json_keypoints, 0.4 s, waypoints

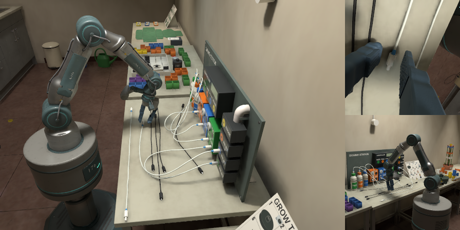R 327 273 54, -28 -11 -95, -89 -34 30, 34. Base. Camera 821 -759 849, -24 79 -56, 96 30 1
{"arm": {"points": [361.0, 286.0, 168.0, 350.9, 282.0, 45.5, 303.1, 263.4, 61.9]}, "base": [0.0, 0.0, 0.000]}

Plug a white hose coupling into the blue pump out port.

{"arm": {"points": [355.3, 282.2, 143.2, 341.7, 278.4, 22.5, 307.1, 267.3, 32.7]}}
